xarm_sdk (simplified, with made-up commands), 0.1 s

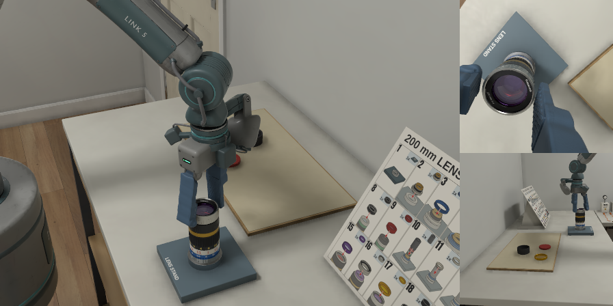R 465 -275 141, 4 3 -100, 89 46 5, 64. Base. Camera 172 -1038 757, 33 78 -53, 92 -40 0
arm.set_servo_cartesian([465.4, -275.0, 140.7, 177.2, -0.2, 117.6])
arm.set_gripper_position(604)
base.move(0.0, 0.0, 0.0)

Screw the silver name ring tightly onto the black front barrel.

arm.set_servo_cartesian([454.5, -263.2, 141.4, 176.7, -0.1, 147.1])
base.move(0.2, -0.1, 0.0)
